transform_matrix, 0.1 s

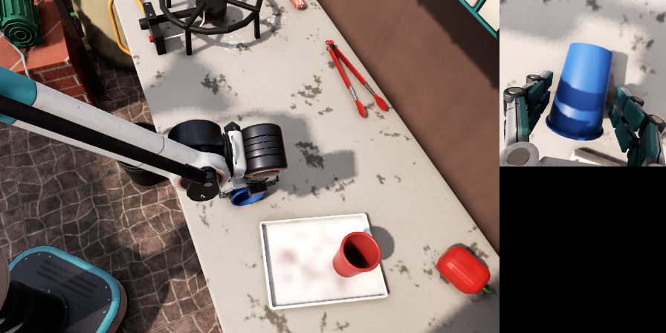R 473 -555 38, 21 17 -96, 64 -77 0, 88. Camera 132 -673 770, 46 15 -88, 40 -92 5
matrix: 0.739 0.642 0.205 0.473 0.618 -0.767 0.172 -0.555 0.268 0.000 -0.964 0.038; gripper: 0.088

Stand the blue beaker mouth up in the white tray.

matrix: 0.720 0.638 0.271 0.470 0.595 -0.770 0.231 -0.559 0.356 -0.005 -0.934 0.036
